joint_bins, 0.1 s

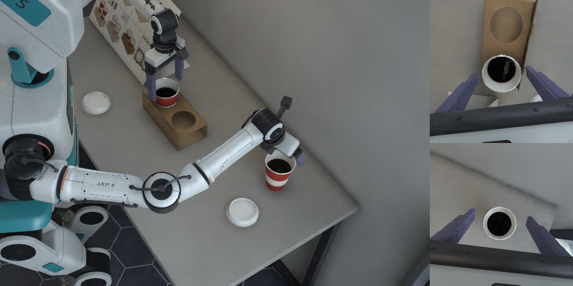R joints 86 18 -67 49 -101 74 -12, 714 -109 167, 38 32 -87, 65 -76 0, 115. L joints 99 52 -92 114 97 -92 13, 413 216 125, 0 0 -100, -76 -65 0, 109. Torso joints 317. Base. Camera 298 -1041 1428, 14 61 -78, 99 -16 5

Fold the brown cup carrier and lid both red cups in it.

128 128 128 128 128 128 128 230 133 131 132 130 134 122 128 242 128 128 128 128
